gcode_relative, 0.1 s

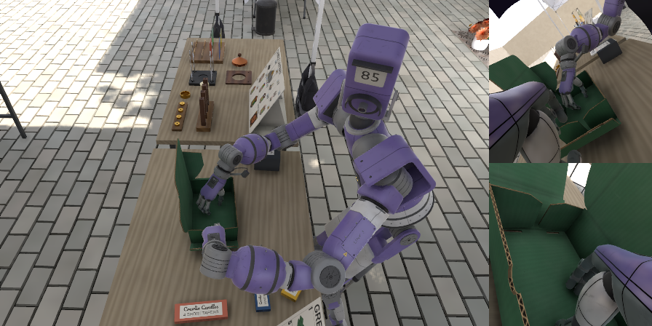R 540 -97 17, 0 -1 -100, 80 59 0, 45, tips 14 16 124, 20 76 125, 4 75 125, -13 77 122. L 544 183 150, 0 -26 -97, 0 97 -26, 28, tips 16 -17 106, 16 -76 108, 6 -44 75, -10 -40 66. Base. Camera 574 856 1108, -12 -73 -67, -99 14 1

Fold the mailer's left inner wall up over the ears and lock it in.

T1 G91 G1 X0.0 Y0.0 Z0.0 A0.0 B0.0 C0.0 S29.8
T2 G91 G1 X0.2 Y2.1 Z-1.1 A0.0 B0.0 C0.0 S27.6
